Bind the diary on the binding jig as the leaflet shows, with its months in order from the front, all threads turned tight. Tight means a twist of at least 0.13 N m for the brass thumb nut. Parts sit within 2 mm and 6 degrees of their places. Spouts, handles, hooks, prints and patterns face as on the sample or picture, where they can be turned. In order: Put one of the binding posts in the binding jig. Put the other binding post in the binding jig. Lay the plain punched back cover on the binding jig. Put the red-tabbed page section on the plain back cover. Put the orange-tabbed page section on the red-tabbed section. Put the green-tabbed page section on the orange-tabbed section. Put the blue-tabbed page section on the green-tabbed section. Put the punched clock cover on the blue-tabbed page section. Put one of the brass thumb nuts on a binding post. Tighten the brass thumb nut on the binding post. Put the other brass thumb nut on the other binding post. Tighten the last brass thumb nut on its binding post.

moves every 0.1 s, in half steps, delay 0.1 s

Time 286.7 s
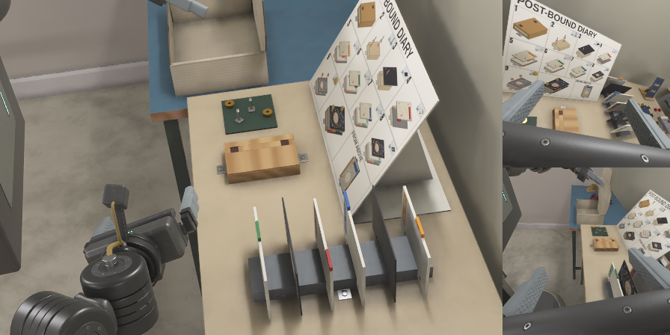C544 R452686428500537593595472511110e421703326 L468694561586538466479467408110e373687631

hold
R500496500 L500496500
R500484500e500484500 L500484500e500484500
R500468500e500468500 L500468500e500468500
R500454500e500454500 L500454500e500456500
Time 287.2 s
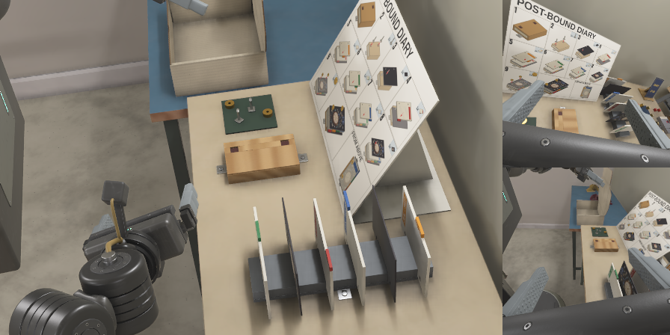C544 R452683428500537593595472511110e421700326 L469690561586538466479467408110e374684631

R498444500e502446499 L498444500e504450499
R500444500e502446499 L498444500e504450499
R500450500e500452500 L500450500e502452500
R500452500e500454500 L500452500e500452500
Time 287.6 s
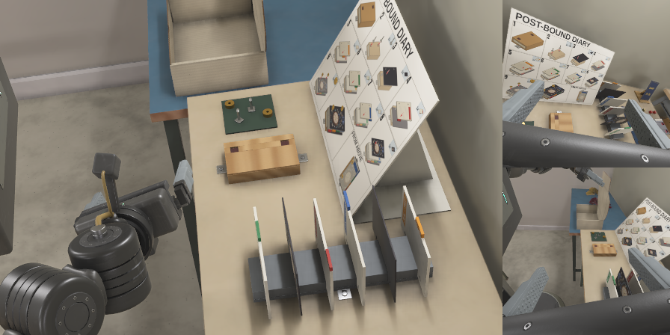C544 R452672428500537593595472511110e422689326 L468679561586538466479467408110e374674631

R500454500e500454500 L500454500e500452500
R500456500e500456500 L500456500e500456500
R500458500e500458500 L500458500e500458500
R500458500e500460500 L500458500e500458500
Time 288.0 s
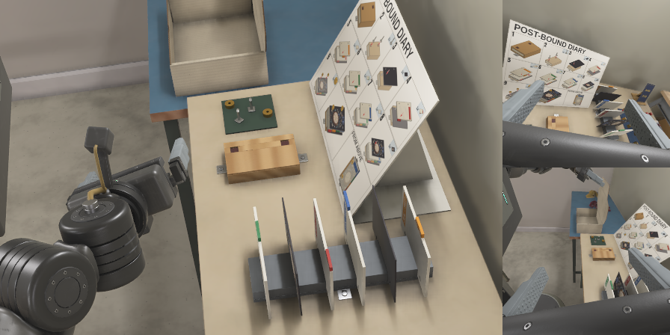C544 R452664428500537593595472511110e422682326 L469671561586538466479467408110e374667631

R500466500e498466501 L500466500e496462499
R500476500e495474503 L500476500e492470500
hold
hold
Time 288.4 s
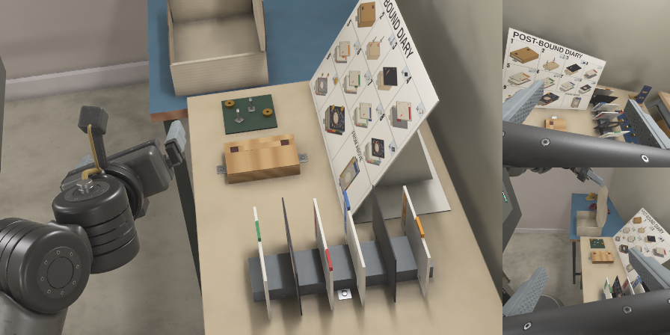C544 R452658428500537593595472511110e421675326 L469665561586538466478467408110e374660631

hold
hold
R500500500
R500502500500500500460 L498502500500500500460
R511514505498502501460 L497522497505500505460
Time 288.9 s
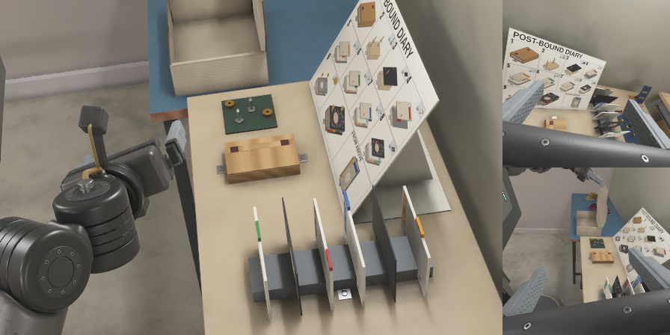C544 R452658428500537593595472511110e421675326 L469665561586538466479467408110e373659631

R529530509495506505460 L496548493509500513460
R546548514490508508460 L495574488513500520460
R556560516487510509460 L493592486516500525460e548498490
R563570518487512509460 L491604485520500528460e554486489
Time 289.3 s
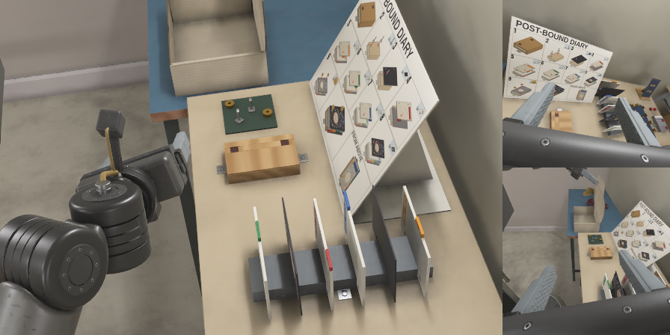C544 R458665430502541591597476509071e426675328 L467676559582548469481472406068e380661629

R567576519487512509461 L487610486521500530469e564500485
R571580520487512509500 L486616484521500530500e571516479
R575584523487514511500e545518534 L486618482519500530500e572514471
R578586524487514511500e542514536 L488620482521500530500e577502474
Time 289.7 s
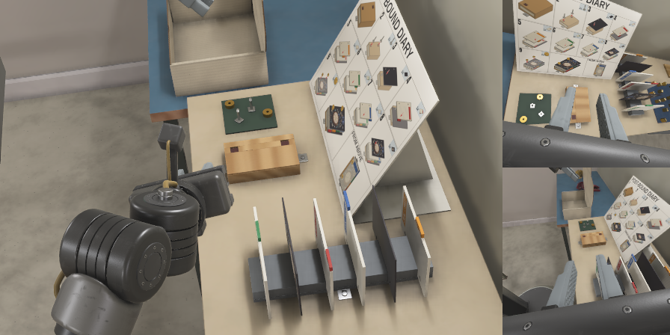C544 R470678434505548587598482504025e433679334 L465696556572565476486481403030e390662627

R579588522485514509500e541506533 L486616484522500528500e579492467
R577586522485512509500e544512538 L485606486522500528500e582486463
R577586522487514509500e543512540 L485598488520500528500e581482457
R576584524487514511500e545510543 L486586490518500525500e575484457
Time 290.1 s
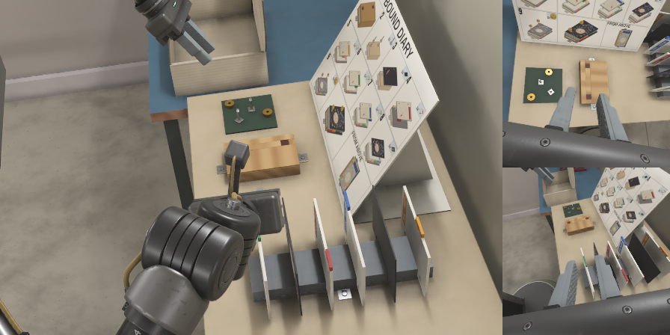C544 R485696439509557582599490497025e441681341 L463719553557581487488492401030e405662621

R573578521487514509500 L489568493513500520500e557490463
R567572519485514509500 L493540496507500512500e533494475
R559568519485512509500 L496516499e513498489
R549556517488510507500e533502541 Le502498499
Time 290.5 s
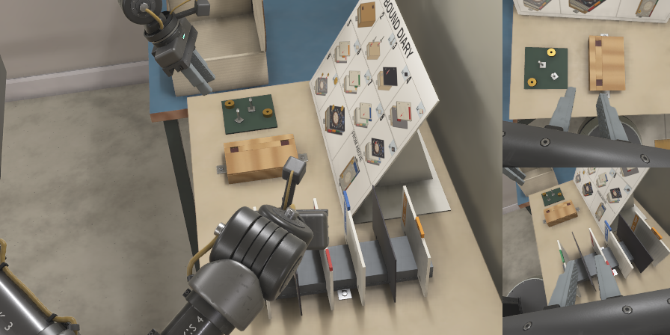C544 R502714443511566574599497488025e452685353 L461734551545589495489500401030e417659614

R540544512492510506500e526490527
R526526505e513488512
R508512502498502501500 L499500498
hold
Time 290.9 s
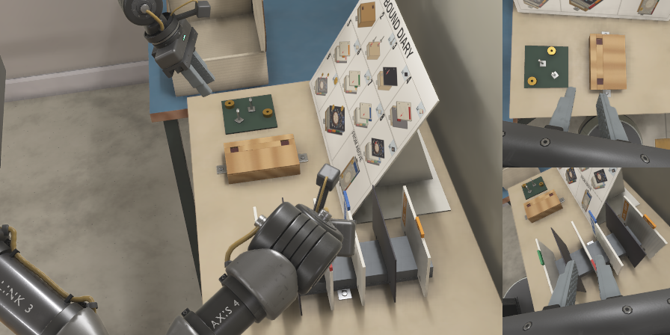C544 R508722446512570571599500483025e455684357 L461734552545589495489500401030e417659614

hold
hold
hold
B501500501
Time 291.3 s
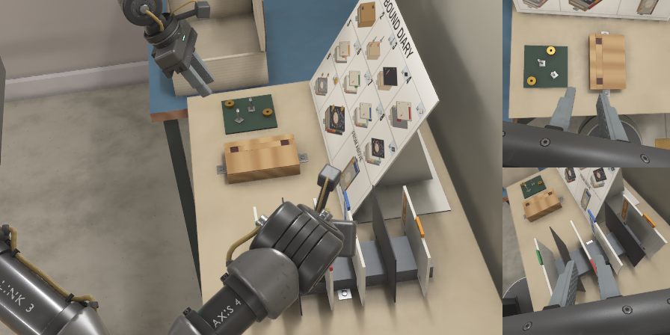C544 R508722446512570570599500483025e456684357 L461734551545589495489500401030e417659614

B507500509
B518500523
R505502503 L503502503 B527501534
B525501531
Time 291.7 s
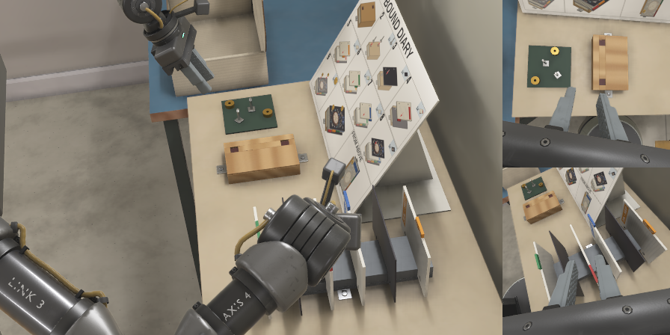C544 R513721452509570571599499487025e469684365 L461733556546589497493500400030e415659618

R506504508 B513500516
R493496496
hold
L482490489502500499500
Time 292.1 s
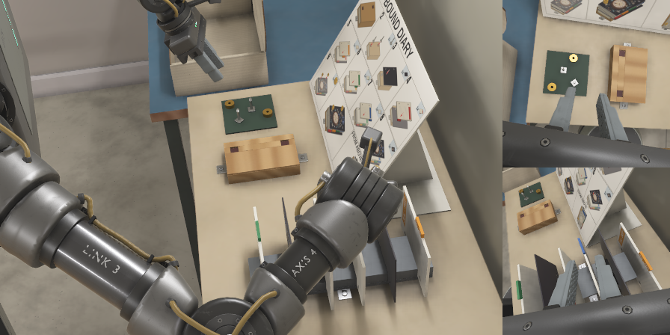C544 R522723463505571571600501492025e475683368 L465734564545589498498499400030e414659621

hold
hold
hold
hold
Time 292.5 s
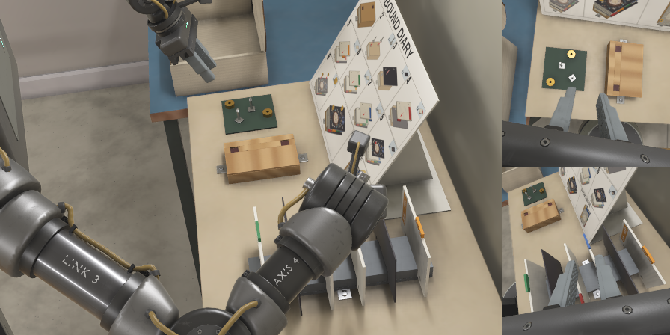C544 R519722461506570571600500492025e475684368 L462733562546589499497500400030e414659620

hold
hold
hold
L513518514500500502500
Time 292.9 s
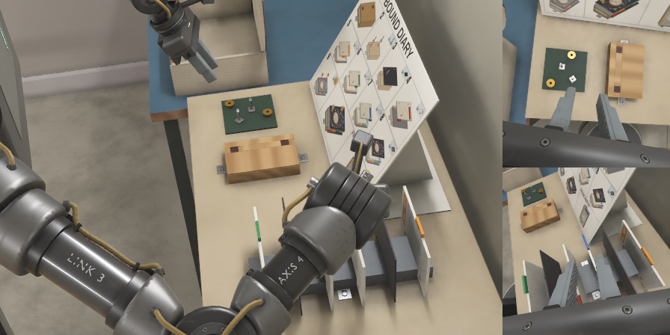C544 R519722461506570571600500492025e475684368 L462733562546589499497500400030e414659620

L525536525499498504500
L530548535499498504500
L532554537501498504500
L535556540501498504500
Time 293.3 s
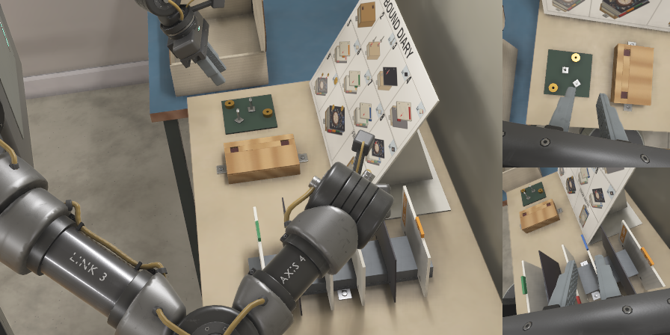C544 R520722461506570571600500492025e475684368 L467741567543590499499500400030e410664622

L537558541500498506500
L534552538
L527542530500498502500
L516524519
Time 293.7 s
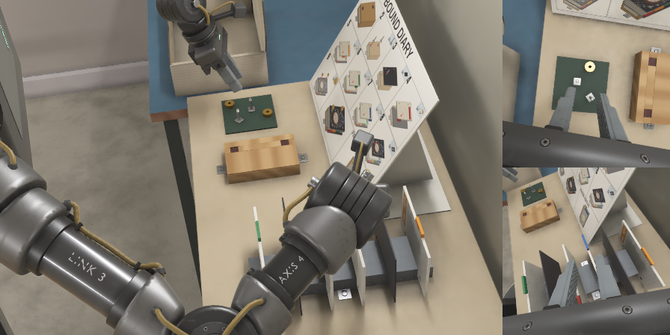C544 R520722461506570571600500492025e475684368 L475752575540592500500500400030e409670621

L505508505
L500500500500500500500
hold
hold
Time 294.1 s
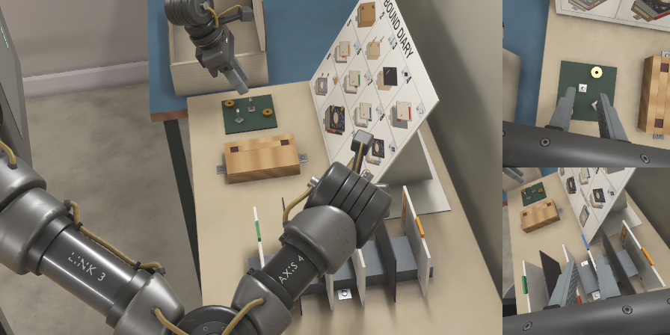C544 R520722461506570571600500492025e475684368 L476754577540592500500500400030e409670621

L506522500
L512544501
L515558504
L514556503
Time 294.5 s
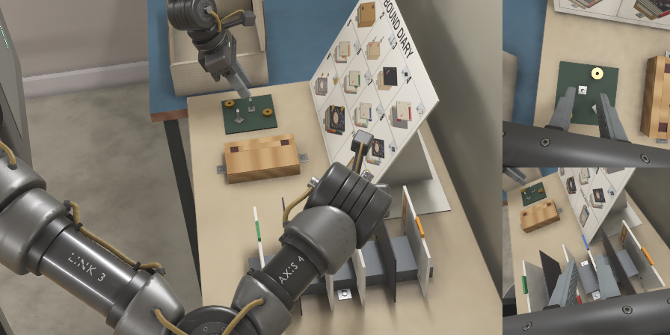C544 R520722461506570571600500492025e475684368 L477758577539592500500500400030e410673620

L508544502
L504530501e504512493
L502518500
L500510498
